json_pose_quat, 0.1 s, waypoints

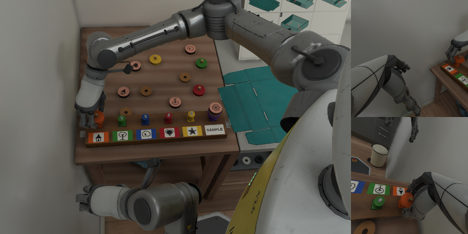R 606 -150 848, 0 0 -100, -9 100 0, 41, tips 14 22 134, 26 78 135, 7 79 135, -11 44 71. L 410 46 926, 19 -29 -94, -86 -51 -2, 104, tips 9 10 133, 25 -112 135, 6 -113 135, -11 -113 131. Base. Camera 202 209 1718, 19 -48 -86, -88 -47 7
{"right": {"position": [0.606, -0.150, 0.848], "rotation": [0.000, -0.047, 0.999, -0.002], "gripper": 0.041, "thumb": [0.014, 0.022, 0.134], "index": [0.026, 0.078, 0.135], "middle": [0.007, 0.079, 0.135], "ring": [-0.011, 0.044, 0.071]}, "left": {"position": [0.410, 0.046, 0.926], "rotation": [0.080, 0.855, -0.488, 0.158], "gripper": 0.104, "thumb": [0.009, 0.010, 0.133], "index": [0.025, -0.112, 0.135], "middle": [0.006, -0.113, 0.135], "ring": [-0.011, -0.113, 0.131]}, "base": [0.000, 0.000, 0.000]}

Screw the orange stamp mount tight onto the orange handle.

{"right": {"position": [0.604, -0.149, 0.847], "rotation": [-0.001, 0.352, 0.936, -0.003], "gripper": 0.023, "thumb": [0.016, 0.043, 0.129], "index": [0.024, 0.067, 0.133], "middle": [0.007, 0.069, 0.132], "ring": [-0.011, 0.044, 0.066]}}
